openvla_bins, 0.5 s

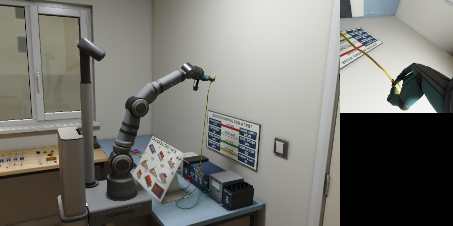R 238 -179 1518, 94 19 28, -24 -20 95, 5, tips 15 26 90, 15 49 92, 5 38 52. Base. Camera 760, 2 -98 -18

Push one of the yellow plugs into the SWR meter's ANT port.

136 150 71 108 126 136 0 128 128 128 128 128 128 128 128 128 128 128 128
